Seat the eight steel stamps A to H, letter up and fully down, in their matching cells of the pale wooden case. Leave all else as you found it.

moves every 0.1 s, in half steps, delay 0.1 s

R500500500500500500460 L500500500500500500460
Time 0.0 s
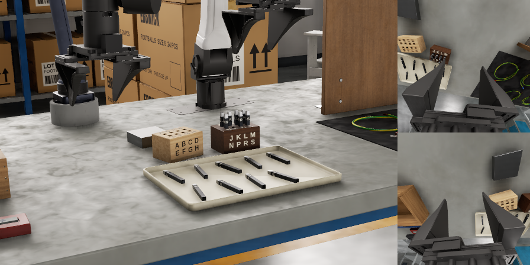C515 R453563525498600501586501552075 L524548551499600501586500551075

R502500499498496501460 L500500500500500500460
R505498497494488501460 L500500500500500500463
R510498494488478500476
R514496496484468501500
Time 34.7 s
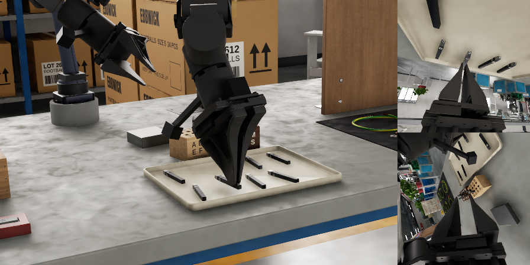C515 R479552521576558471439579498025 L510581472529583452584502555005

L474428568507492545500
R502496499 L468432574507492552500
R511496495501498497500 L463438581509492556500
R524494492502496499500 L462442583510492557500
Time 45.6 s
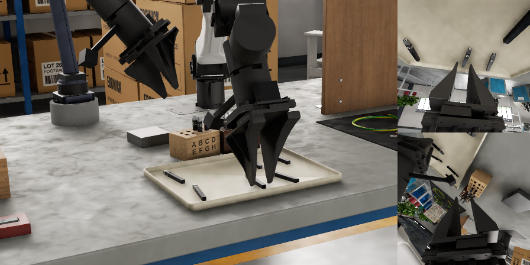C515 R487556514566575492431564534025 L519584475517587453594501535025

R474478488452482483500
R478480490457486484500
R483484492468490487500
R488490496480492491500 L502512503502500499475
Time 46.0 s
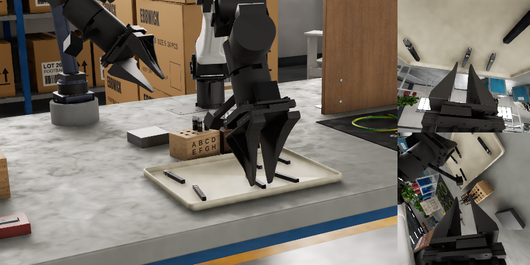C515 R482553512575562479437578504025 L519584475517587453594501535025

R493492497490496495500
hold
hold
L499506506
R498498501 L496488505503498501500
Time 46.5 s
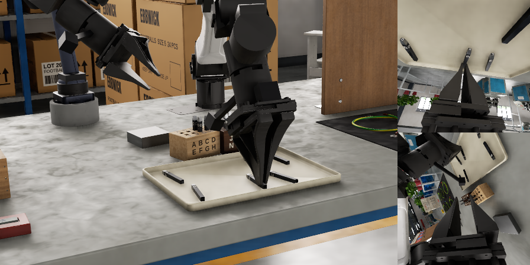C515 R481552512578559477439579498025 L520584475517587453594501535005

L493468507503496505500
L482446520503492517500
L468436539505486530500
L452434556507480542500
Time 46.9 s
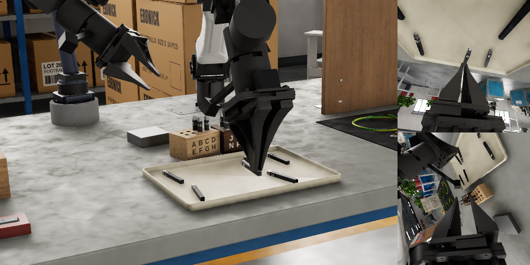C515 R481552512577559477439579498025 L517579478512589456592506539005

R501496502 L446436564509476549500
R518496506 L443438568508474551500
R534494509 L443440571508474551500
R542496511 L447444563508476547500
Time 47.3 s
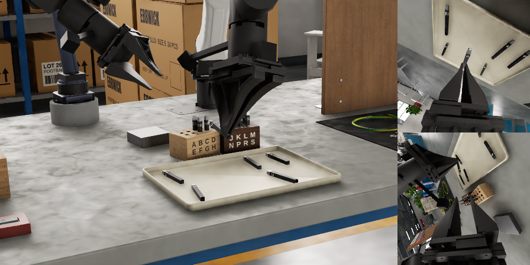C515 R483552512577559477439579498025 L507567490489592462578532554005

R540496511501500497505 L451450554507478542500
R526498508 L461462540504484533500
L475474527502490522500
L487484513500494512500
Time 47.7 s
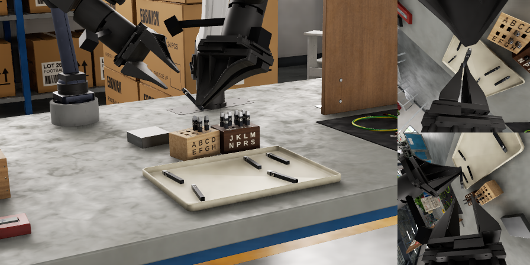C515 R489552514578558477440580498030 L498560500470588463560547565005

hold
hold
hold
R505512492497498499500 L500492500498500501500
R509522485494496499500
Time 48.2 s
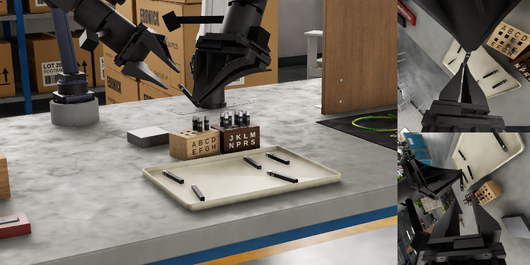C515 R489552514578558477440580498030 L497559501468588464558548566005

R516520481496496498500
R520510476
R517506478499500498500
R512502485
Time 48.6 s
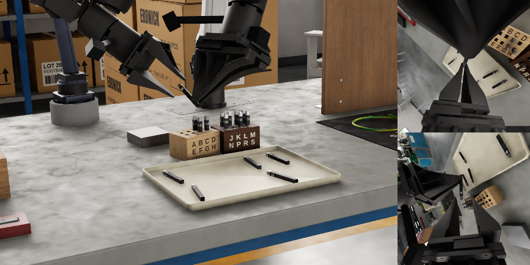C515 R492555510579557477441580495030 L497559501468588464558548566005

R507500493
hold
hold
R506498499502500499470
hold
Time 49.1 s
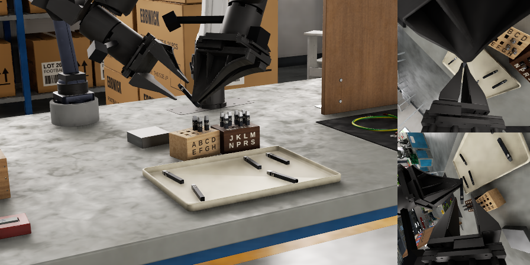C515 R492555509579557477441580495030 L497559501468588464558548566005

R504498500
hold
L502492499498500501520
hold
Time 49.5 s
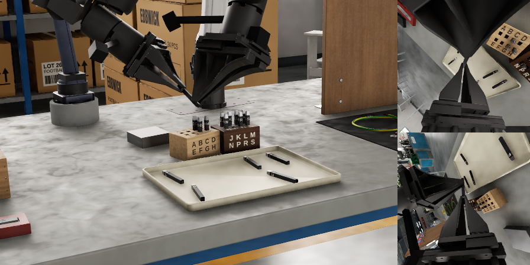C515 R493554509579556477442581496005 L497559501468588464558548566005

hold
hold
hold
L509492495
L517492489
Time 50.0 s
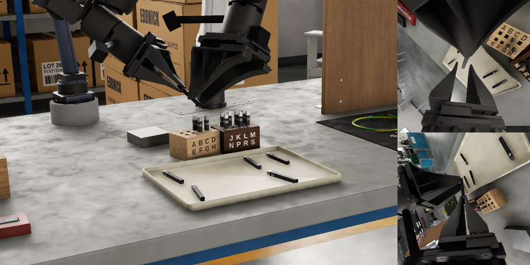C515 R493555509579556477442581496005 L497559501468588464558548566025

L520492487500500500500
L518494491
hold
hold
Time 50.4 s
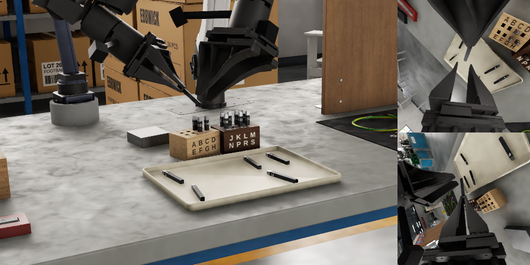C515 R493555509579556477442581496005 L500557499469587463558548566025

L502504499
hold
L500502500501502502500
hold
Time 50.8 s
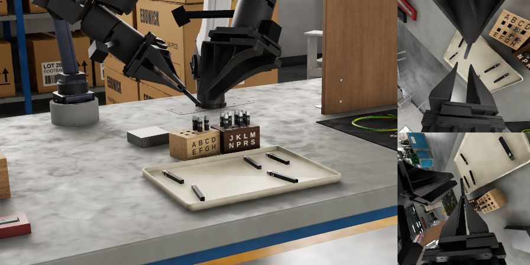C515 R493555509579556477442581496005 L501557499469588463558548566025

hold
R502502503507502503500 L506508499502504496500
R501500506516506507500 L513514499503510489500
R501498506528510511500 L529524498503516479500
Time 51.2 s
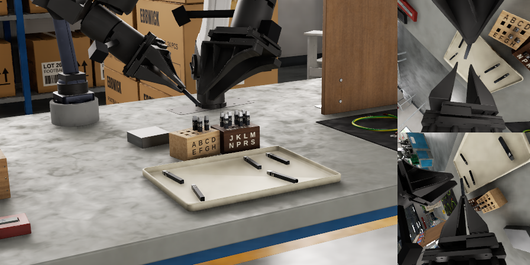C515 R493555509579557478441581497005 L501557499468588464559548565025

R503498512537514515500 L541532498504522469500
R504498518547516518500 L548540498506528461500
R504498518552518520500 L554544500509532457500
R503498520555520520500 L553550498509534457500
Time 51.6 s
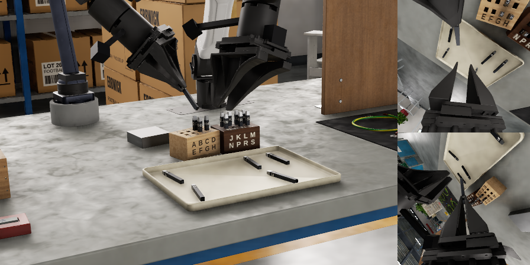C515 R493555511571569486434572521005 L508562498481593470575534557025

R502498522553520521500 L549556496508534460500
R502496522554520523500 L541558498507528465500
R502494522554520523500 L534556498505522471500
R501494521552520520500 L519548500503514482500
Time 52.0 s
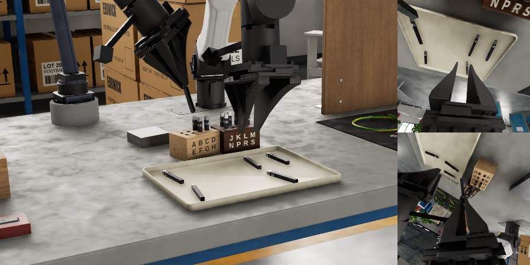C515 R493554516560580505430549552005 L518572498502597476592508539025

R501494521549518519500 L507540500
R502494518546516517500 L501528502
R504496514537514515500 L500514500502502499500
R502502511531512512500
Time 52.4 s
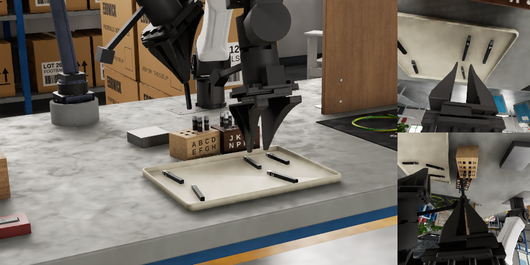C515 R494553520551582526433519572005 L520579498508597477594501534025

R504508510525510510500 L500506500
R501516506516506507500
R499520503508502505500
R498516501
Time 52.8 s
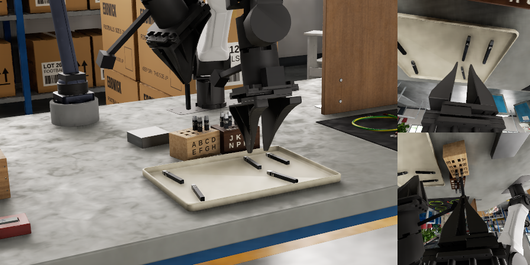C515 R494554522548580536438502578005 L520579498508597477594500534025

hold
hold
hold
R501512497
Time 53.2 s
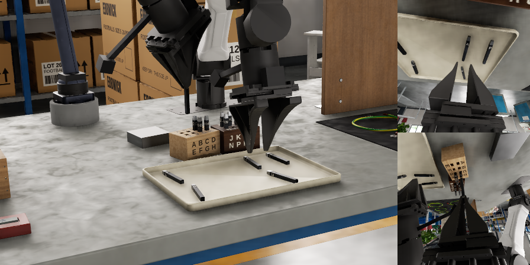C515 R494556522547580537438501578005 L520579498508597477594500534025

R501520494500500500500
R501528497
R502532499
R502526499
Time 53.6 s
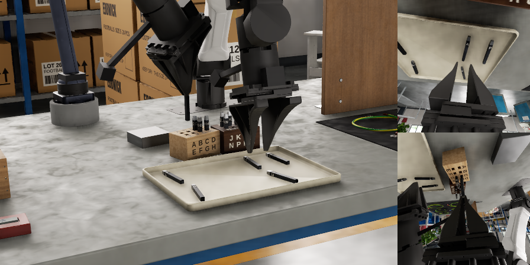C515 R494559522547580537438501578005 L520579498508597477594500534025

R502516499
hold
hold
hold
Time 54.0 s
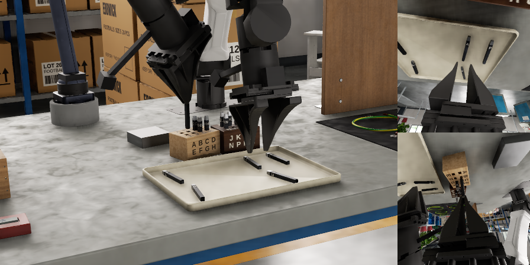C515 R494562522547580537438501578005 L520579498508597477594500534025

R503508501
R504514502
R502518499
R502522499
R502520499
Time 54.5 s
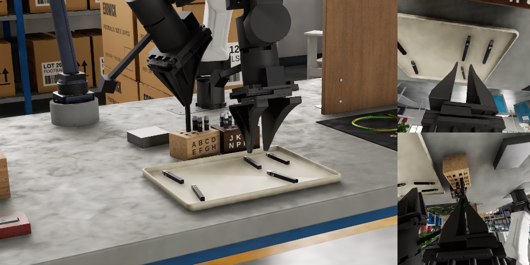C515 R494564522547580537437501578005 L520579498508597477594500534025

R502514499
hold
hold
hold
